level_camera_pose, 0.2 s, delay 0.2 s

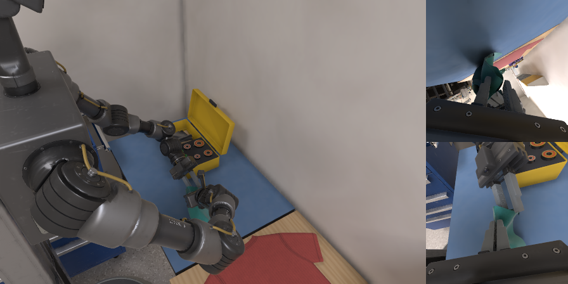R -57 972 809, -37 68 63, 86 0 51, 2. L -47 979 858, 53 38 -75, 74 -65 20, 25. Base. Camera 1072, 2 65 76, 100 -3 0
R486743452463568563586500551002 L488745464553538425574435520025 B500500500

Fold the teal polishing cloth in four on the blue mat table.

R486743452463568563586500551000 L487746464551541425581448527025
